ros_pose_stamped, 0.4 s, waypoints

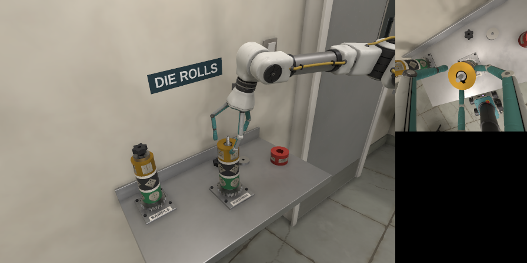R 595 -92 1025, 23 16 -96, -79 -55 -28, 77, tips 0 -45 199, 38 23 200, -38 23 199. Base. Camera 67 322 1444, 76 -43 -48, -54 -84 -10
pose: {position: {x: 0.5951, y: -0.0917, z: 1.0247}, orientation: {x: -0.877, y: 0.460, z: -0.064, w: 0.124}}
gripper: {position: 0.0769}
thumb: {thumb_x: 0.0000, thumb_y: -0.0450, thumb_z: 0.1986}
index: {index_x: 0.0384, index_y: 0.0233, index_z: 0.1998}
middle: {middle_x: -0.0380, middle_y: 0.0235, middle_z: 0.1993}
base: {forward: 0.0000, left: 0.0000, turn_left: 0.000}

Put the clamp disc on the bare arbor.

pose: {position: {x: 0.6258, y: -0.1382, z: 1.0929}, orientation: {x: -0.839, y: 0.517, z: -0.099, w: 0.139}}
gripper: {position: 0.0861}
thumb: {thumb_x: 0.0000, thumb_y: -0.0496, thumb_z: 0.1991}
index: {index_x: 0.0423, index_y: 0.0253, index_z: 0.1997}
middle: {middle_x: -0.0429, middle_y: 0.0259, middle_z: 0.1993}
base: {forward: 0.0001, left: 0.0000, turn_left: 0.000}
